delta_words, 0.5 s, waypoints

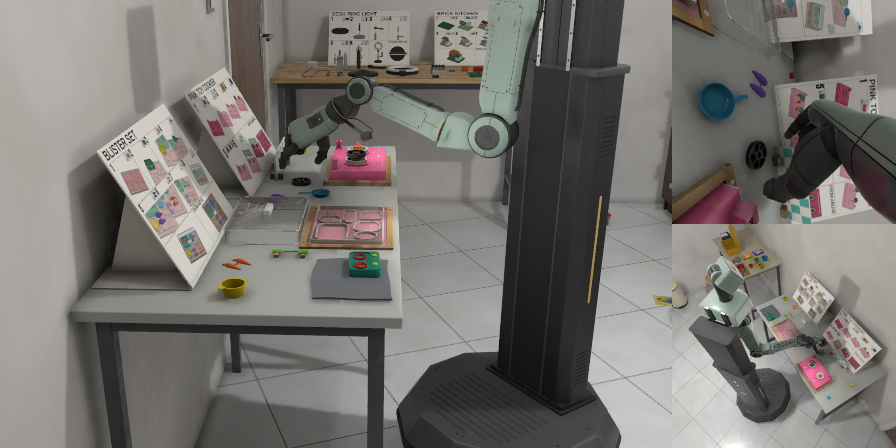R -97 539 1934, -24 80 55, -92 1 -40, 54, tips 19 6 148, 19 106 150, 8 53 89, -13 48 80. Base. Camera 601, 0 35 94, 100 1 0

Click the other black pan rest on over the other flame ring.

R right 1 down 8 tipaway 0 open 1i500501501m500500500r500500500 B500500500
